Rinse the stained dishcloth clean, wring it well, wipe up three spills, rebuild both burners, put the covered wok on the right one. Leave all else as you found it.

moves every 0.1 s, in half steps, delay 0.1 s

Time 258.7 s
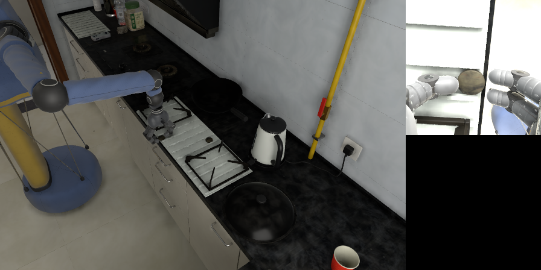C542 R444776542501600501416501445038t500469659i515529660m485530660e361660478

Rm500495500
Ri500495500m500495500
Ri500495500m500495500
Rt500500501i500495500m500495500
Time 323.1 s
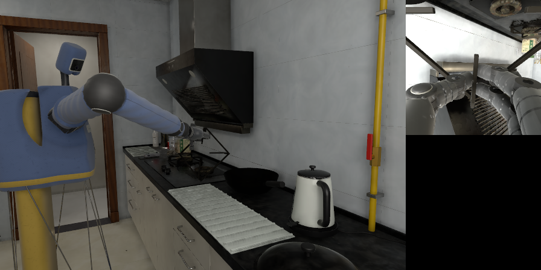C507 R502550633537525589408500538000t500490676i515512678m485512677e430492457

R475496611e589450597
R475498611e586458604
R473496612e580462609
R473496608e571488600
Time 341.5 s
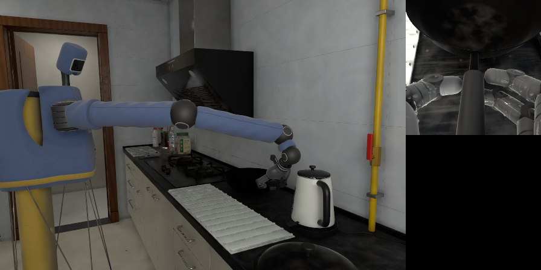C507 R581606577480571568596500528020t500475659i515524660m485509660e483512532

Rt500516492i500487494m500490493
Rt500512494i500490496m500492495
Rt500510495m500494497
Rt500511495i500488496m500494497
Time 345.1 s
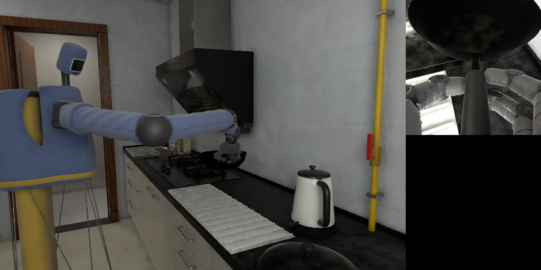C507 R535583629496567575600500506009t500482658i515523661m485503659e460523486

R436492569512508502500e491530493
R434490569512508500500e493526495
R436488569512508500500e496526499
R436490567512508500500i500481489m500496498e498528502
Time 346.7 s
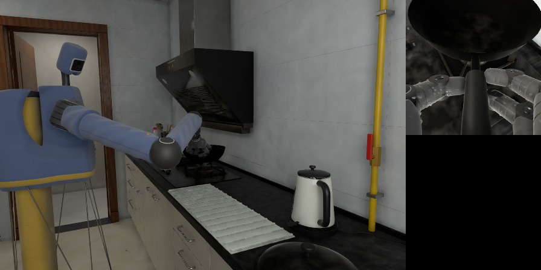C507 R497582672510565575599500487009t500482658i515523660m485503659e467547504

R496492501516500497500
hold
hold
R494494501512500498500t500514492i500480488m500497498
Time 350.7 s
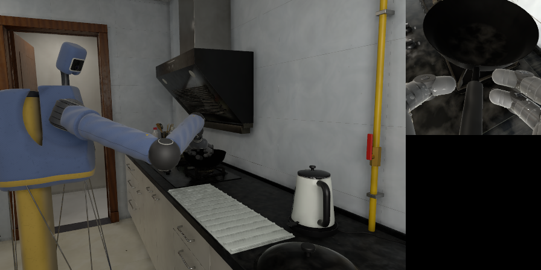C507 R497581672503563577600500495046t500465659i515534660m485533660e466548503

R498476500
hold
hold
hold
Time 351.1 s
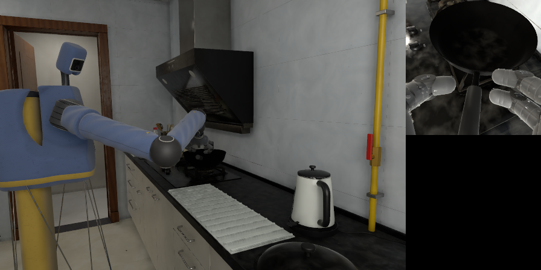C507 R497577672501563578600500499046t500465659i515534660m485533660e468546504

Rt500494507i500507506m500507506
Rt500481515i500524516m500524516
Rt500457519i500544518m500544518
Rt500457512i500547510m500547510
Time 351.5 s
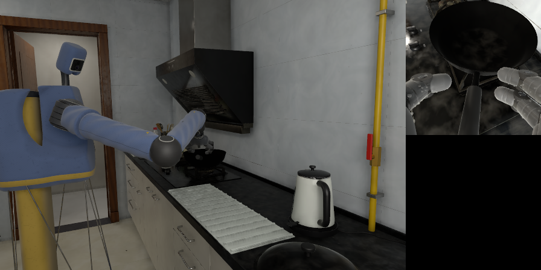C507 R497577672501563578600500499075t500452670i515550672m485550673e468546504

Rt500465502i500531502
Rt500482498i500514499m500514499
Rt500492498
Rm500501500
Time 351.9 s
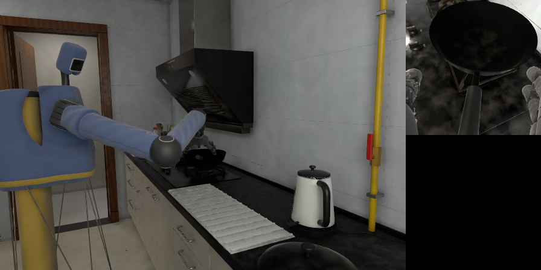C507 R497577672501563578600500499152t500409677i515590678m485590678e468546504

R497496496498498500500t500504500i500495500m500496500
R504498475495496497500t500512500i500488500m500488500
R512500449493492493500i500489500
R518502420491488491500t500510499i500489499m500490499
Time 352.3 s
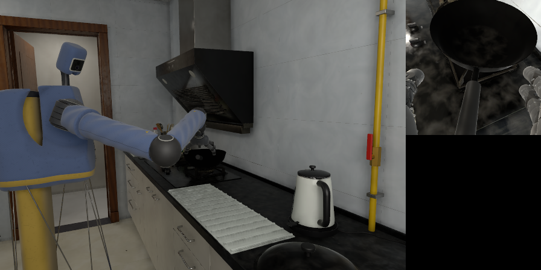C507 R498578668500565576600499501142t500417677i515582679m485582679e467545503

R521502401488484490500t500507499i500489499m500490499
R524504395488482488500t500506500i500489500m500489500e470462440
R524504395486482488500t500506500i500488500m500488500
R524506395486484488500t500507500i500487500m500488500
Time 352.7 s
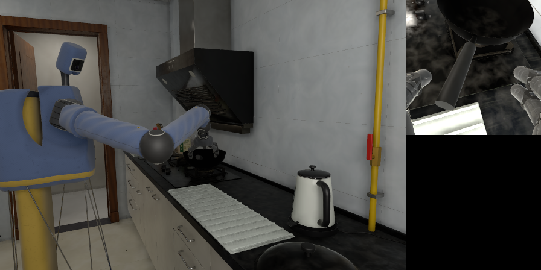C507 R503579647497570571599491512120t500426677i515568678m485569678e462539491

R526504395486484488500t500507500i500488500m500488500
R524504395484484488500t500508500i500488500m500488500
R524504395484484488500t500508500i500488500m500488500
R524504395486484488500t500509500i500488500m500488500e474468462
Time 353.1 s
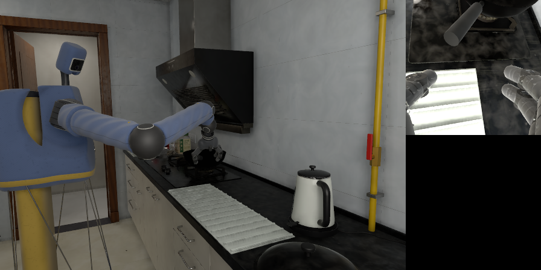C507 R509581624496577563596484525096t500435677i515553678m485554678e455532481

R526504395486482488500t500509500i500495500m500489500
R526504395484482488500t500510500i500495500m500495500
R526504397484484488500t500509500i500496500m500496500
R528504396484484488500t500511500
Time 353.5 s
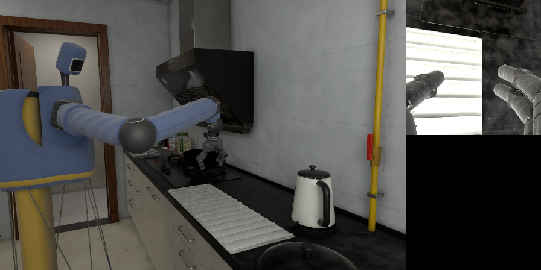C507 R515582601496583555590479539075t500447677i515545678m485543678e449526473

R530502398486484488500t500502500i500497500m500496500
R534500399486484488500t500510499i500490499m500490499
R536498399484484488500t500501500i500499500m500499500e488480488
R537498403484484488500t500510498i500495499m500496499e492476491
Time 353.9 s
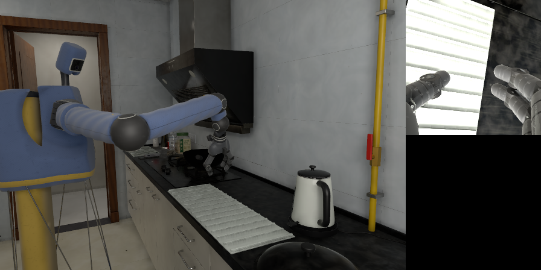C507 R522583579497588547583476551059t500456677i515538678m485537678e445523468

R538496407486484488500t500501500i500505500m500505500e494470491
R538496409486484490500e493460493
R540496408486486488500t500497501
R540496408486486488500
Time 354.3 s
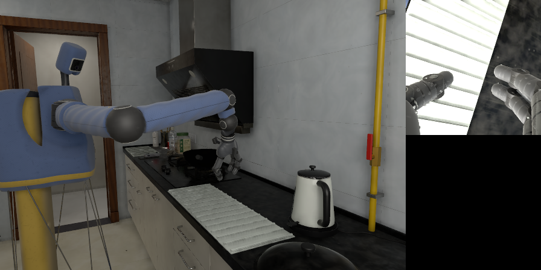C507 R531584558499592539574475563060t500458676i515541678m485540678e442516465

R541496404484484488500e495452497
R543494402484484486500e493448495
R544496398484484486500e496458499
R542496396486484486500e496472499
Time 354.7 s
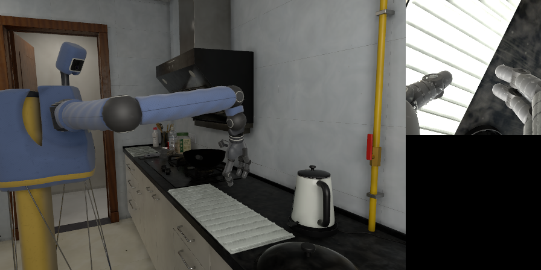C507 R540584537503595530564475573062t500457677i515542678m485541678e441508464

R541498400486484486500e498478500
R539500401484484486500e496466501
R537502401484484486500e498464502
R536500399484484486500e496472501
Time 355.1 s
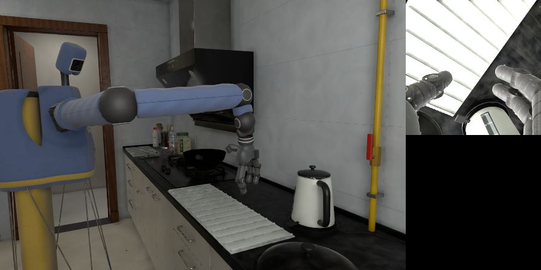C507 R549585516508597522553477582062t500457677i515542678m485541678e439501463

R536502395484484486500e496486499
R534504397486484486500e498500498
R532504398486484486500
R532506398484484486500
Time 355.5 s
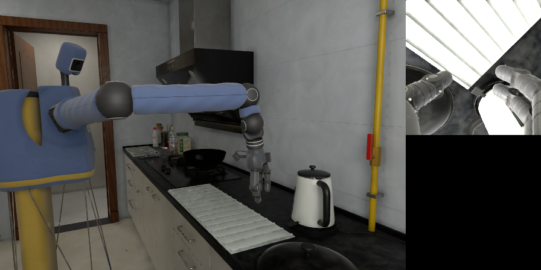C507 R557586493514598514540481590062t500457677i515542678m485541678e437498462

R532506400484484486500
R532506400486484486500
R532506398486484486500e505504503
R530506398486484486500e507502505
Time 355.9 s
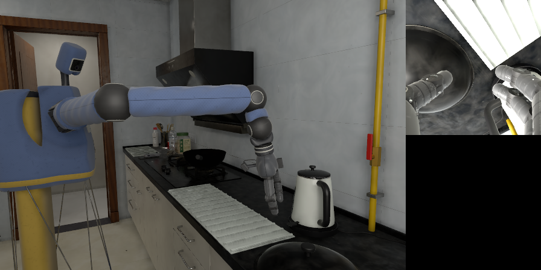C507 R564588471522597507527487595062t500457677i515542678m485541678e436499461

R532504398486484486500e511508508
R532506398486486486500
R532506398484486486500
R528504412486486488500
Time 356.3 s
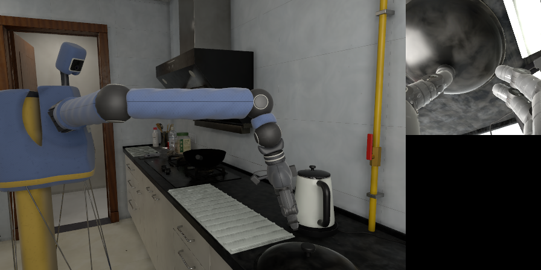C507 R571590448529596501515494599062t500457677i515542678m485541678e437500461

R522500434490488489500
R512498464492494491500
hold
hold
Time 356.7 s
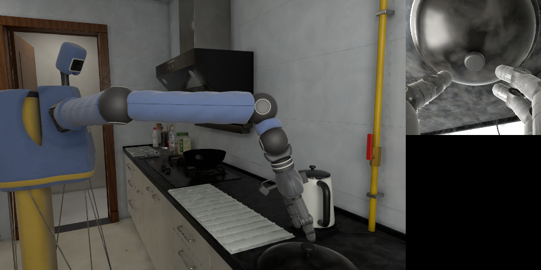C507 R576591435535594498507500600062t500457677i515542678m485541678e438501463

hold
hold
hold
hold
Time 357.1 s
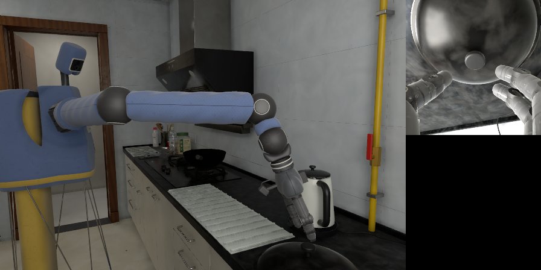C507 R576591436535594497508500600062t500457677i515542678m485541678e438501462

hold
hold
R499516504
R499536506
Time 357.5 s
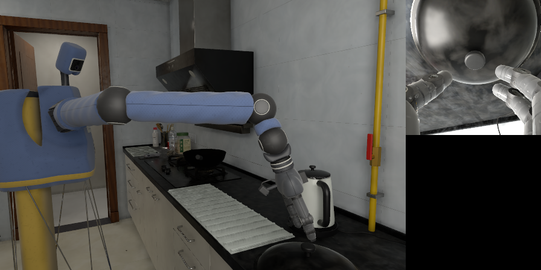C507 R576591436535593497508500600062t500457677i515542678m485541678e438501462

R501550506
R501550504
R499542504
R494530503
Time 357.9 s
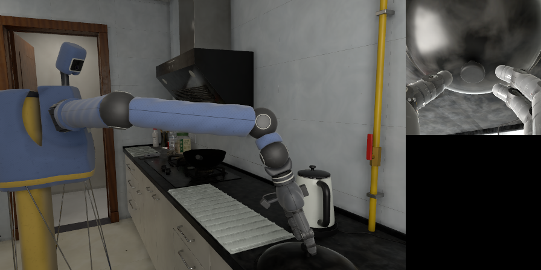C507 R577603436535594497508500600062t500457677i515542678m485541678e439505463

R494514503
hold
hold
hold
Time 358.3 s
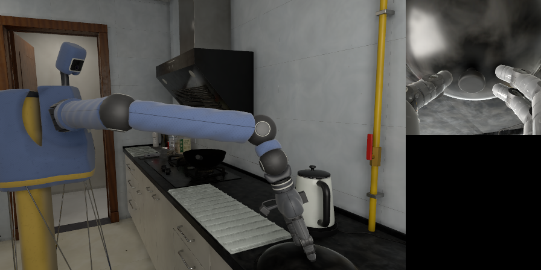C507 R576606437535594497508500600062t500457677i515542678m485541678e439507463

hold
hold
R496494501
hold
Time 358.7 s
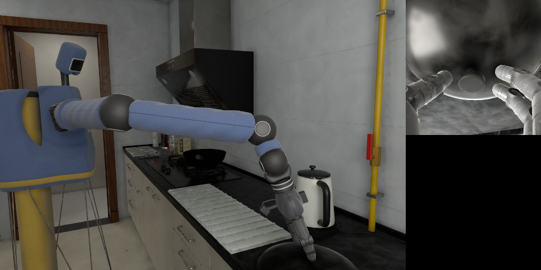C507 R576606437535594497508500600062t500457677i515542678m485541678e439507463

hold
R496496501
hold
Rt500504500i500496501m500496501
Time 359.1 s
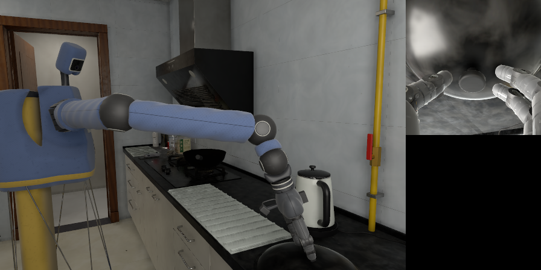C507 R576606436535593497508500600062t500457677i515542678m485541678e439507463

Rt500505500
Rt500505500i500495500m500495500
Rt500505500i500495500m500494500
Rt500505500i500495500m500494500
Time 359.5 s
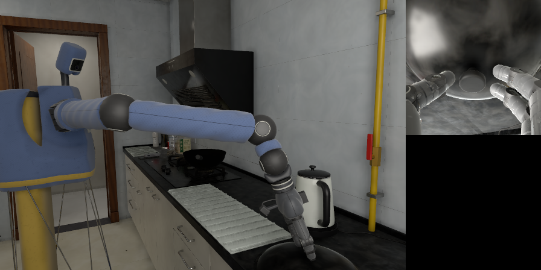C507 R576606436535594497508500600053t500462677i515537678m485537678e439507463

Rt500505500i500495500m500495500
Rt500505500i500495500m500494500
Rt500505500i500495500m500494500
Rt500505500i500495500m500494500
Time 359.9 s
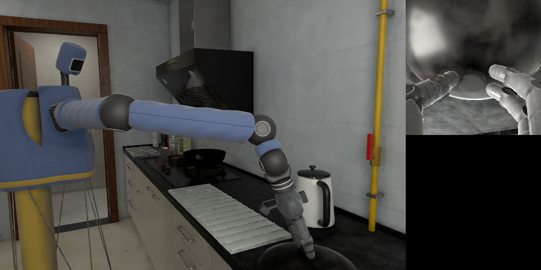C507 R576606436535593497508500600041t500468677i515532678m485530678e439507463

Rt500501500i500495500m500494500
Ri500495500m500494500
Rt500499500i500495500m500499500
Ri500495500
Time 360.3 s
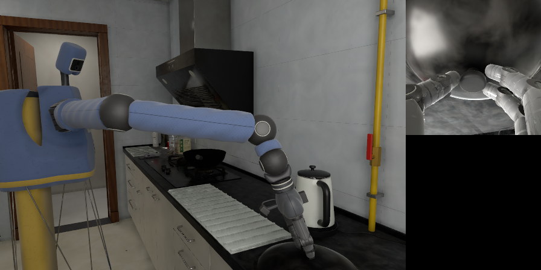C507 R576606436535593497508500600034t500468677i515526678m485525679e439507463

Ri500495500
Ri500495500
Ri500495500
Rt500506498i500497498m500495498
